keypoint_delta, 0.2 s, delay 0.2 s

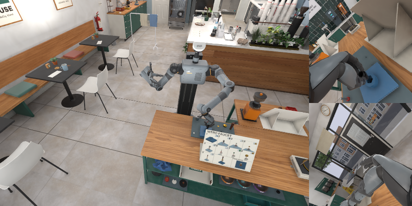R 48 800 1233, 86 -1 -51, -51 10 -85, 96, tips 17 -13 122, 29 106 123, 6 107 125, -18 107 121. L 539 1187 1000, 0 100 0, -94 0 33, 16, tips 17 -32 123, 25 -64 124, 6 -64 124, -13 -42 57. Base. Camera 1315, 0 67 75, 100 0 0

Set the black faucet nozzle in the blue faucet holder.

R501500500 L499500499513501493486501503t501493498i500503499m500504498r500501501 B500500500
